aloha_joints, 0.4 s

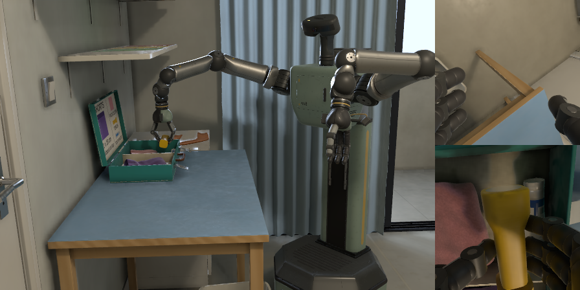R joints 118 38 -142 58 -73 36 -36, 627 -480 871, 0 0 -100, -78 63 0, 23, tips 0 -18 143, 23 23 146, 0 22 146, -23 23 146. L joints 134 61 -124 99 -78 -1 -35, 601 457 970, 41 18 -90, 84 32 44, 81, tips 0 50 145, 23 -49 147, 0 -49 146, -23 -49 147. Torso joints 588. Base. Camera 1736 1293 1352, -61 -76 -24, -77 63 -3
[2.347, 1.064, -2.163, 1.725, -1.369, -0.025, -0.618, 0.65, 0.000, 0.050, 0.145, 0.023, -0.049, 0.147, 0.000, -0.049, 0.146, -0.023, -0.049, 0.147, 2.066, 0.661, -2.483, 1.011, -1.268, 0.632, -0.623, 0.18, 0.000, -0.018, 0.143, 0.023, 0.023, 0.146, 0.000, 0.022, 0.146, -0.023, 0.023, 0.146, 0.588, 0.000, 0.000, 0.000]

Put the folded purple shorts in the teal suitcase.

[2.348, 1.066, -2.163, 1.727, -1.370, -0.025, -0.618, 0.65, 0.000, 0.051, 0.145, 0.023, -0.049, 0.147, 0.000, -0.049, 0.146, -0.023, -0.049, 0.147, 1.976, 0.595, -2.529, 0.857, -1.263, 0.752, -0.693, 0.06, 0.000, -0.003, 0.137, 0.023, 0.015, 0.144, 0.000, 0.013, 0.144, -0.023, 0.015, 0.144, 0.588, 0.000, 0.000, 0.000]
